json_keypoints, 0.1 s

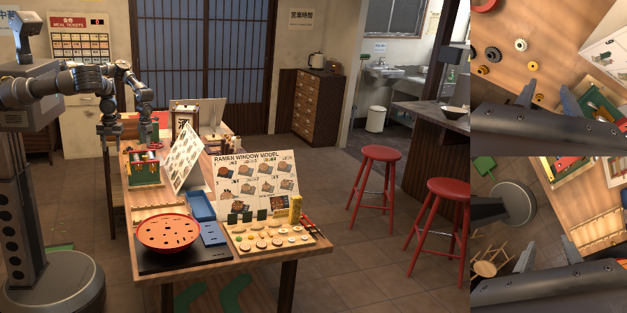R 430 -120 282, -1 1 -100, 100 0 -1, 49. L 503 367 132, -1 0 -100, 57 -82 0, 47. Base. Camera 885 -1792 941, 7 92 -38, 100 -5 4
{"right": {"points": [430.8, -120.8, 402.0, 395.3, -119.7, 282.2, 464.6, -119.9, 281.7]}, "left": {"points": [503.5, 367.3, 251.8, 522.0, 339.6, 131.7, 483.4, 394.8, 131.9]}, "base": [0.0, 0.0, 0.000]}

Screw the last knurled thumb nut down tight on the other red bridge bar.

{"right": {"points": [430.9, -121.1, 401.9, 395.3, -120.0, 282.2, 464.7, -120.1, 281.7]}, "left": {"points": [490.4, 397.1, 216.2, 517.7, 378.4, 96.1, 461.9, 416.1, 96.4]}}
